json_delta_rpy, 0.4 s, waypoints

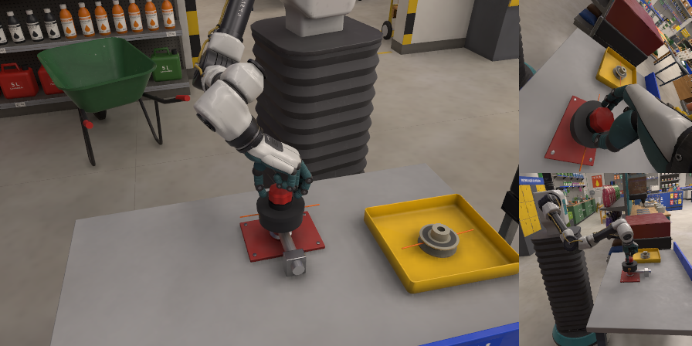R 482 -348 124, 0 0 -100, 33 94 0, 53, tips 15 13 124, 23 80 125, 7 81 125, -10 40 66, -21 39 60. Base. Camera 1110 -629 638, -77 29 -56, 38 93 -3

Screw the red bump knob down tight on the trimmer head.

{"arm": {"position": {"x": 1.3, "y": 1.1, "z": 0.5}, "rotation": {"roll": 0.2, "pitch": -0.1, "yaw": 22.6}, "grip": 0.56, "thumb": {"thumb_x": 0.0, "thumb_y": -0.2, "thumb_z": 0.2}, "index": {"index_x": 0.0, "index_y": 0.7, "index_z": 0.5}, "middle": {"middle_x": -0.2, "middle_y": 0.7, "middle_z": -0.3}, "ring": {"ring_x": 0.0, "ring_y": 0.1, "ring_z": -0.2}, "little": {"little_x": 0.2, "little_y": -0.1, "little_z": 0.0}}, "base": {"forward": 0.0, "left": -0.1, "turn_left": 0.0}}
